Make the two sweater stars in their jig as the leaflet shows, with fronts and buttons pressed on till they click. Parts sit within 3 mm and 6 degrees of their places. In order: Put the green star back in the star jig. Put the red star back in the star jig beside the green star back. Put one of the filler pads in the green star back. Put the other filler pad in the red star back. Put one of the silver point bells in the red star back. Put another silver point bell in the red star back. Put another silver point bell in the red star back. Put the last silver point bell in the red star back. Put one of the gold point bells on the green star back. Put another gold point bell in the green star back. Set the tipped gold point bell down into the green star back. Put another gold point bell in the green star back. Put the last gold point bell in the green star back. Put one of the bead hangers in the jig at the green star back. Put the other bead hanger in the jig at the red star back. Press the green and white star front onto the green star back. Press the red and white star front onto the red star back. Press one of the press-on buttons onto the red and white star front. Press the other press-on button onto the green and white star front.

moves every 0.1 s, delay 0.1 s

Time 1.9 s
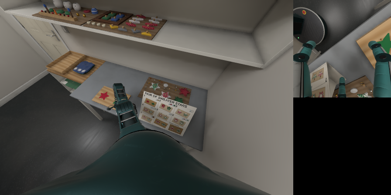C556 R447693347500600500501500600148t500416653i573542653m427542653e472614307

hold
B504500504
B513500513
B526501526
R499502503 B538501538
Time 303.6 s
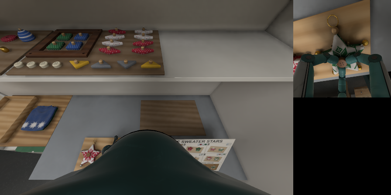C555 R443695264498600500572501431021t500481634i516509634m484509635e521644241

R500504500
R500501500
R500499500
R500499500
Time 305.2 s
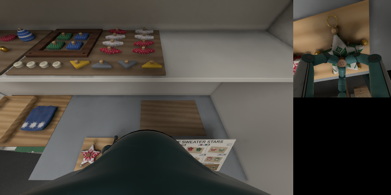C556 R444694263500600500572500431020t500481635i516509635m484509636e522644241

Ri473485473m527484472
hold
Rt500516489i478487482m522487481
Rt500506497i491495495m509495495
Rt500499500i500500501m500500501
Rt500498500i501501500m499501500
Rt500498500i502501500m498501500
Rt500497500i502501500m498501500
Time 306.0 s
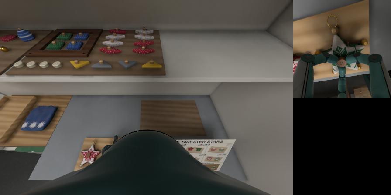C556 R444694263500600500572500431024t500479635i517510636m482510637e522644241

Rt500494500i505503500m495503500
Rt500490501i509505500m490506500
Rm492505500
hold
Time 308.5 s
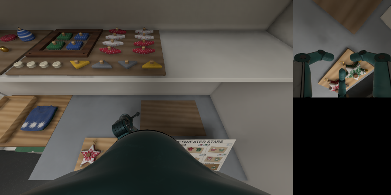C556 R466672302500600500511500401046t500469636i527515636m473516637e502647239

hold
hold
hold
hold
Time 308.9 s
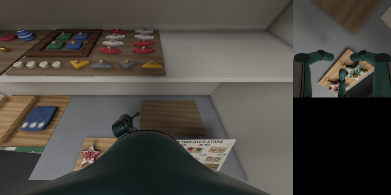C556 R466672302500600500511500401046t500469636i527515636m473516637e502647239

hold
hold
hold
hold
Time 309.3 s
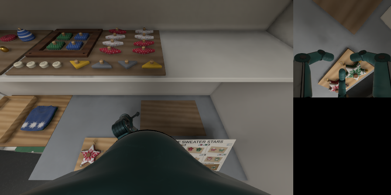C556 R466672302500600500511500401046t500469636i527515636m473516637e502647239

done
